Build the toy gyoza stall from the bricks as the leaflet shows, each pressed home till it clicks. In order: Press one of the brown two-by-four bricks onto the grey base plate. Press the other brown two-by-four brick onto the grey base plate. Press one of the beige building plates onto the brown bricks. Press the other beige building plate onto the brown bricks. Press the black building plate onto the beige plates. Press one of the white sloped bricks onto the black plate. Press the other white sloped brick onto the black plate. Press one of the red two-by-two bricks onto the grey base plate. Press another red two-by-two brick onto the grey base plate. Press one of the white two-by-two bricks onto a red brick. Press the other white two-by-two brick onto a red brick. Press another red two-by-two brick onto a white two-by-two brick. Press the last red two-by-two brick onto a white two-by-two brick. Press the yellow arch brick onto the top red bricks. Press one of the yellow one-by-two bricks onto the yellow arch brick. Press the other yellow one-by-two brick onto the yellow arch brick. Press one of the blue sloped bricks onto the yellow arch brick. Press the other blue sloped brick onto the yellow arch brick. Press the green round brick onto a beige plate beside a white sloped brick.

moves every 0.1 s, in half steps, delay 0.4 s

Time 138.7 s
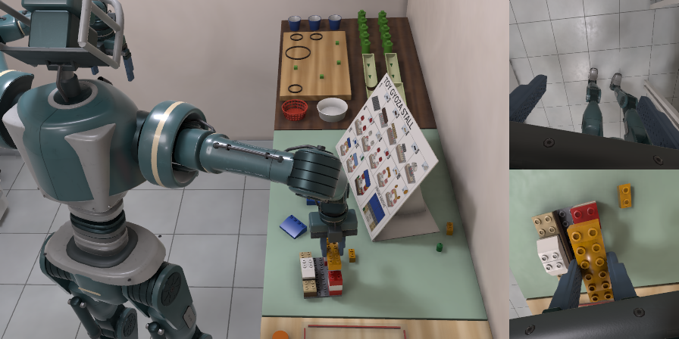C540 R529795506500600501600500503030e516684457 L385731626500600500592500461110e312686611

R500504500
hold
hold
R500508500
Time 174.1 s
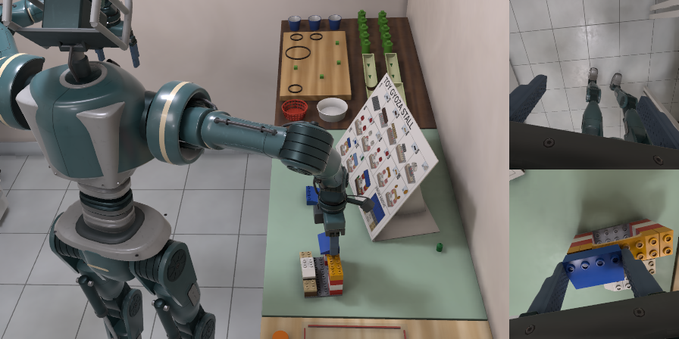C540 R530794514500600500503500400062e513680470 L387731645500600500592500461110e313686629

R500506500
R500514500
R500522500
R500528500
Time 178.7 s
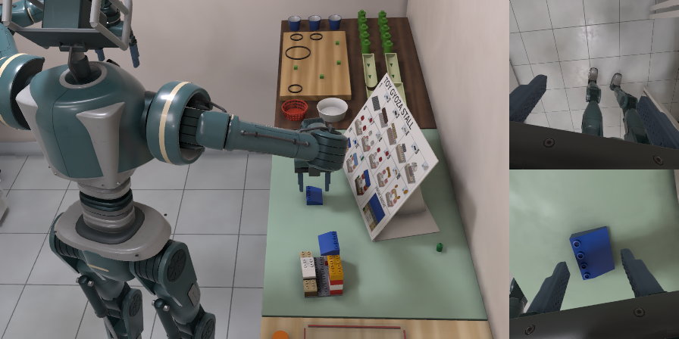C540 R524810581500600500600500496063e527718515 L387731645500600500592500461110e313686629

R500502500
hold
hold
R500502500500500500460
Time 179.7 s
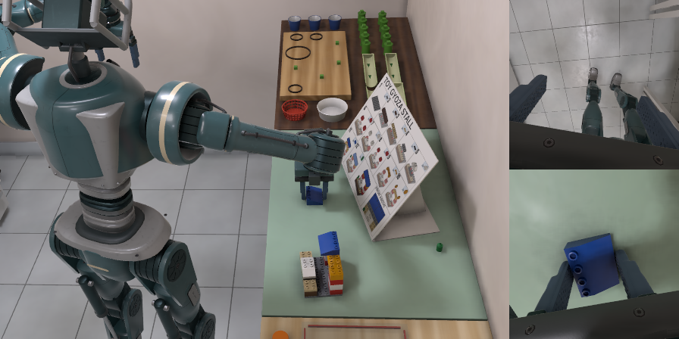C540 R524817581499600501600501496047e526721517 L386731645500600500592500461110e313686629

R500450500500510500500
R502422493500526500500
R502414479500548500500
R502422465500560500500
R503438453500564500500
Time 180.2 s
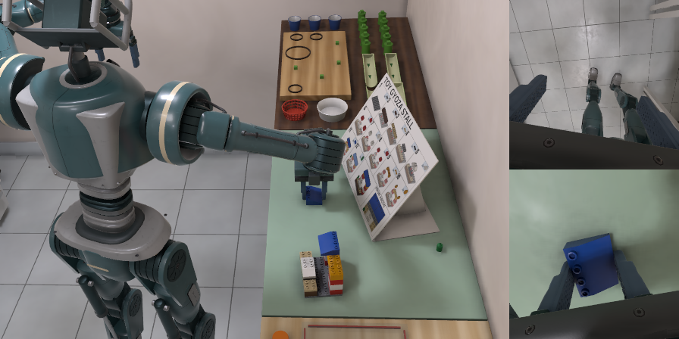C540 R523816581500600500600500494047e526721517 L387731645500600500592500461110e313686629

R503456445500564500500
R503470442500564500500
R504480441500564500500
R504486441500564500500
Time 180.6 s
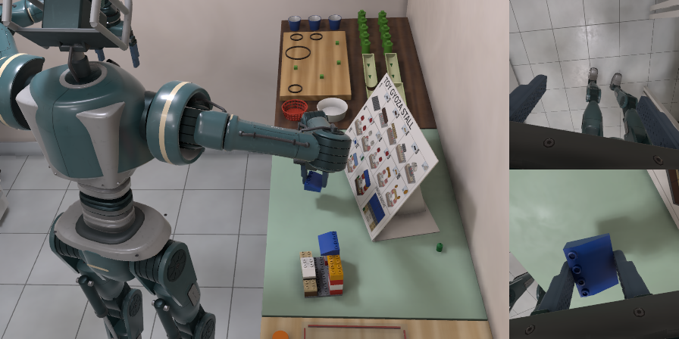C540 R524798576500600501593500463047e528712508 L386731645500600500592500461110e313686629

R503490442500564500500
R503492442500564500500
R503494442499564501500
R504492444500564500500
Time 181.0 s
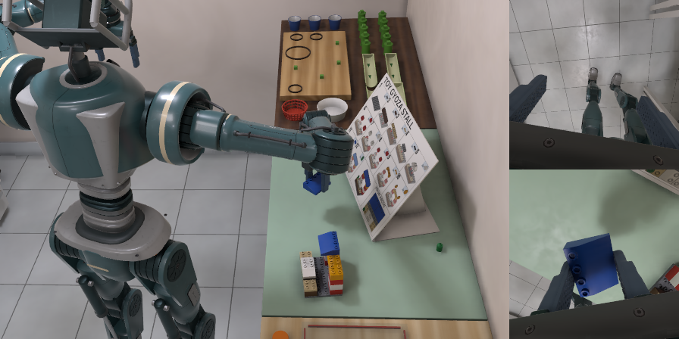C540 R525791564500600501565500424047e527703496 L387731645500600500592500461110e313686629

R504494444500564500500
R504494444500564500500e480470461
R503492445500562500500
R504492444500562500500
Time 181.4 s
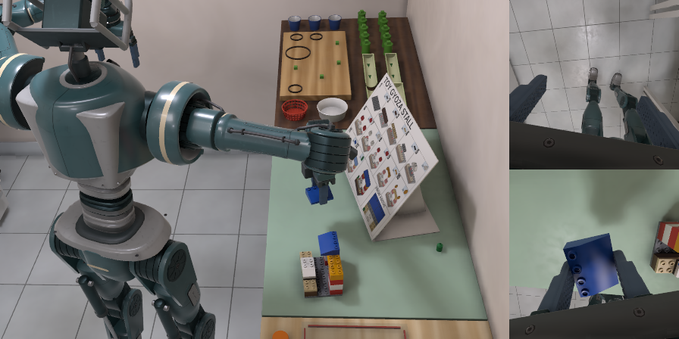C540 R525789551500600500521500402047e524694486 L387731645500600500592500461110e313686629

R503494442500564500500
R503494442500564500500
R504494438500564500500
R505492435500564500500
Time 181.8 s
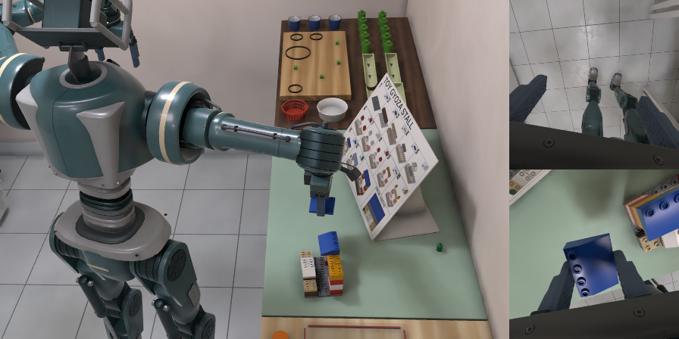C540 R526787539500600500472500404047e519687478 L387731645500600500592500461110e313686629

R503492434500564500500
R505492429500564500500
R505496424500562500500e463474469
R505502418499558499500e464480471
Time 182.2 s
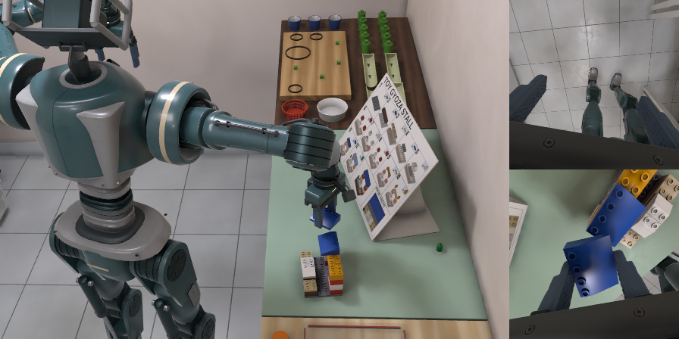C540 R527786525500600500430500429047e514679472 L387731645500600500592500461110e313686629

R505512429500548500500
R503524453500532500500
R502524476500516500500
R500512492
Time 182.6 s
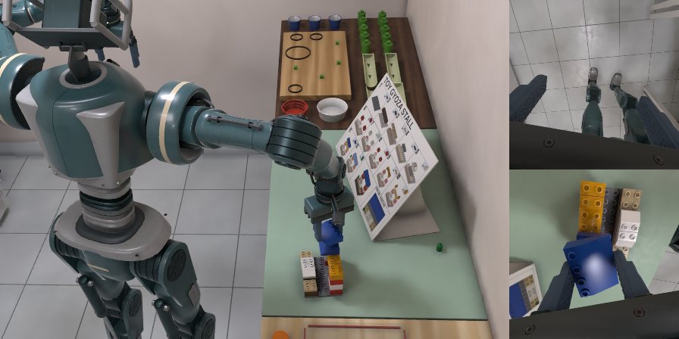C540 R527784510500600500405500470047e506672465 L386731645500600500592500461110e313686629

hold
hold
R501506499500500500500
R503514497
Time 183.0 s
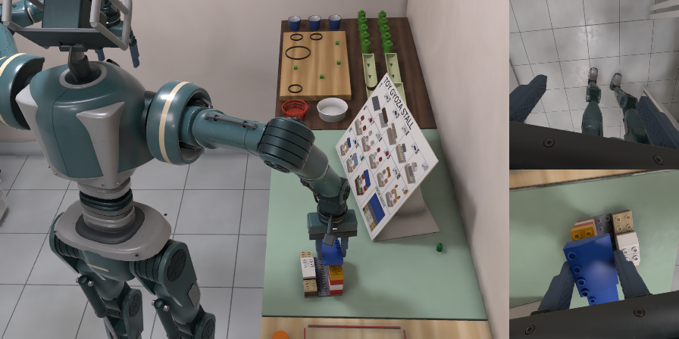C540 R528788499500600500400500496047e503671463 L387731645500600500592500461110e313686629

R503522497
R500526500
R500520503
R500514503
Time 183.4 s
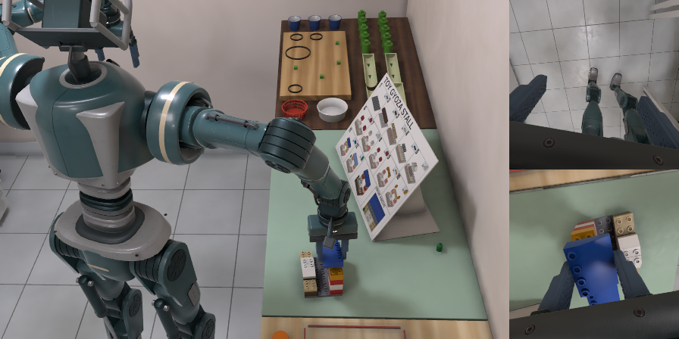C540 R528789498500600500400500497047e504671463 L386731645500600500592500461110e313686629

R500510500500502500500
R500508500
hold
R500502500
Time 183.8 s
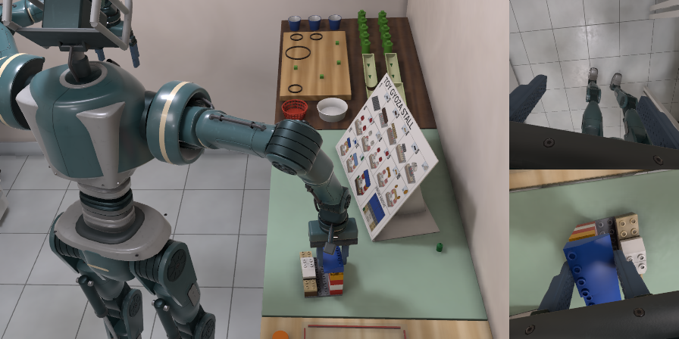C540 R528794498500600500400500497047e507674465 L387731645500600500592500461110e313686629

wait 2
R500508500500500503500
R500514500
R500522500500500503500
R500528500
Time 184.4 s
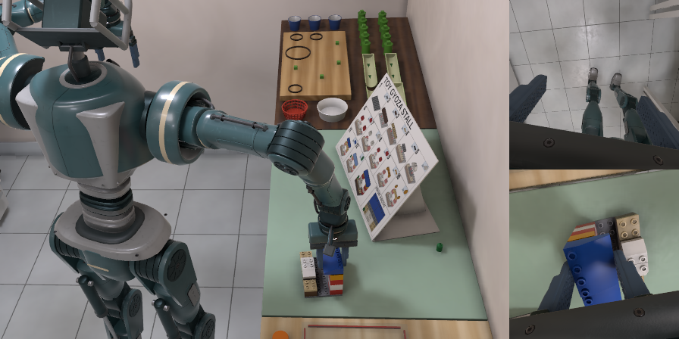C540 R528795498500600500400500497047e508675466 L386731645500600500592500461110e313686629

R500526500
R500524500
R500514500
R500506500
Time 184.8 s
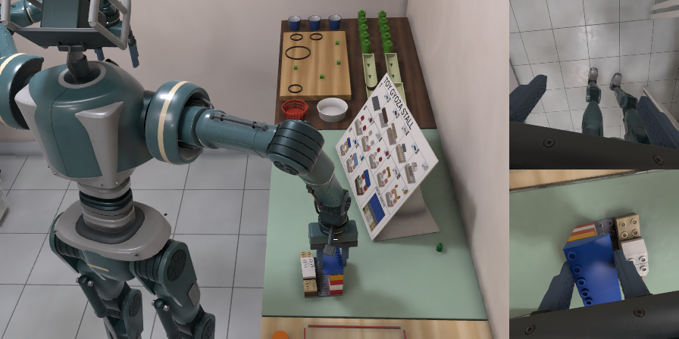C540 R528796498499600500400499497047e509676467 L386731645500600500592499461110e313686629

R500502500
R500498500499500499500
R499498501500500497500
hold
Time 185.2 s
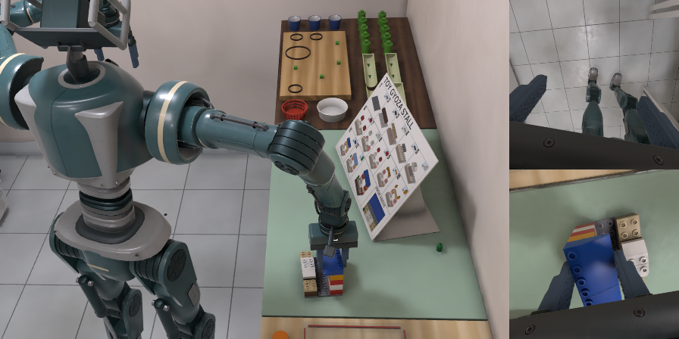C540 R528796498499600500400499497047e509676467 L386731645500600500592499461110e313686629

hold
hold
R500500500500500500511
hold
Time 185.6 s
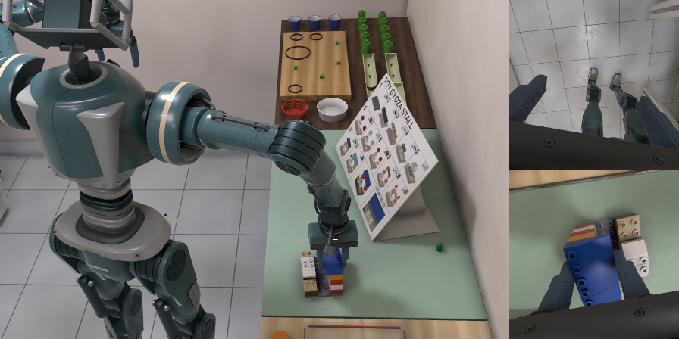C540 R528796498500600500400500497047e508676467 L387731645500600500592500461110e313686629

hold
hold
R501482499
R500450500e467474476
